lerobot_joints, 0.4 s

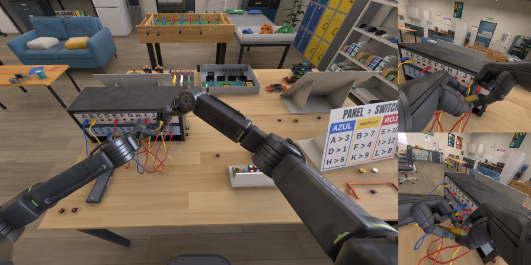R joints 63 2 -61 65 68 -58 20, 565 156 239, -29 37 -88, 78 62 0, 7, tips 13 24 105, 13 50 106, 6 38 53, -9 36 47, -18 35 42. L joints 29 53 -47 122 7 -57 125, 551 171 235, 51 -62 -60, -77 -64 0, 4, tips 13 -27 104, 13 -49 106, 5 -38 53, -8 -34 48, -18 -35 43. Torso joints 871. Base. Head 0 48. Camera 133 2 689, 67 0 -75, 0 -100 0
{"right_j1.pos": 62.9, "right_j2.pos": 2.0, "right_j3.pos": -61.2, "right_j4.pos": 65.3, "right_j5.pos": 68.4, "right_j6.pos": -57.6, "right_j7.pos": 20.4, "right_grip.pos": 9, "right_thumb_x.pos": 13.3, "right_thumb_y.pos": 24.5, "right_thumb_z.pos": 104.6, "right_index_x.pos": 13.4, "right_index_y.pos": 50.5, "right_index_z.pos": 105.7, "right_middle_x.pos": 5.5, "right_middle_y.pos": 37.5, "right_middle_z.pos": 53.1, "right_ring_x.pos": -8.6, "right_ring_y.pos": 35.8, "right_ring_z.pos": 47.0, "right_little_x.pos": -18.2, "right_little_y.pos": 34.8, "right_little_z.pos": 42.4, "left_j1.pos": 28.6, "left_j2.pos": 52.6, "left_j3.pos": -47.1, "left_j4.pos": 121.7, "left_j5.pos": 7.0, "left_j6.pos": -56.8, "left_j7.pos": 124.6, "left_grip.pos": 4, "left_thumb_x.pos": 12.6, "left_thumb_y.pos": -27.2, "left_thumb_z.pos": 104.1, "left_index_x.pos": 13.2, "left_index_y.pos": -48.8, "left_index_z.pos": 105.8, "left_middle_x.pos": 5.3, "left_middle_y.pos": -37.8, "left_middle_z.pos": 52.9, "left_ring_x.pos": -8.2, "left_ring_y.pos": -34.3, "left_ring_z.pos": 48.1, "left_little_x.pos": -18.2, "left_little_y.pos": -34.7, "left_little_z.pos": 42.8, "t1.pos": 870.5, "forward.pos": 0.0, "left.pos": 0.0, "turn_left.pos": 0.0, "pan.pos": 0.0, "tilt.pos": 48.1}

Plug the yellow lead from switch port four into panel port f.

{"right_j1.pos": 62.8, "right_j2.pos": 2.0, "right_j3.pos": -61.2, "right_j4.pos": 65.2, "right_j5.pos": 68.4, "right_j6.pos": -57.6, "right_j7.pos": 20.4, "right_grip.pos": 17, "right_thumb_x.pos": 12.3, "right_thumb_y.pos": 20.5, "right_thumb_z.pos": 104.6, "right_index_x.pos": 12.3, "right_index_y.pos": 56.6, "right_index_z.pos": 105.7, "right_middle_x.pos": 5.6, "right_middle_y.pos": 36.3, "right_middle_z.pos": 58.4, "right_ring_x.pos": -8.6, "right_ring_y.pos": 34.2, "right_ring_z.pos": 51.1, "right_little_x.pos": -18.3, "right_little_y.pos": 33.3, "right_little_z.pos": 46.5, "left_j1.pos": 28.6, "left_j2.pos": 52.7, "left_j3.pos": -47.1, "left_j4.pos": 121.8, "left_j5.pos": 7.1, "left_j6.pos": -56.9, "left_j7.pos": 124.6, "left_grip.pos": 0, "left_thumb_x.pos": 13.7, "left_thumb_y.pos": -38.2, "left_thumb_z.pos": 100.5, "left_index_x.pos": 15.3, "left_index_y.pos": -36.1, "left_index_z.pos": 101.4, "left_middle_x.pos": 5.3, "left_middle_y.pos": -37.8, "left_middle_z.pos": 52.7, "left_ring_x.pos": -8.2, "left_ring_y.pos": -35.2, "left_ring_z.pos": 47.2, "left_little_x.pos": -17.7, "left_little_y.pos": -34.0, "left_little_z.pos": 43.2, "t1.pos": 870.5, "forward.pos": 0.1, "left.pos": 0.0, "turn_left.pos": 0.0, "pan.pos": -0.1, "tilt.pos": 48.1}
